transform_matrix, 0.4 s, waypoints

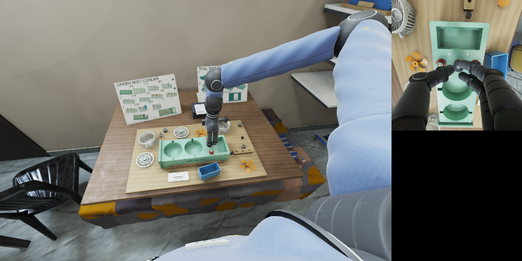R 624 -270 939, 0 0 -100, -98 21 0, 9, tips 0 -16 177, 15 15 178, -15 15 178. Base. Head -18 47. Camera 133 -31 1593, 65 -20 -73, -30 -95 0
matrix: -0.206 -0.979 -0.002 0.624 -0.979 0.206 -0.001 -0.270 0.002 0.002 -1.000 0.939; gripper: 0.009; thumb: 0.000 -0.016 0.177; index: 0.015 0.015 0.178; middle: -0.015 0.015 0.178
base: 0.000 0.000 0.000
head: -0.307 0.815

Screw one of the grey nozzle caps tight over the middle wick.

matrix: 0.542 -0.841 -0.003 0.624 -0.841 -0.542 -0.001 -0.267 -0.001 0.003 -1.000 0.939; middle: -0.015 0.014 0.178
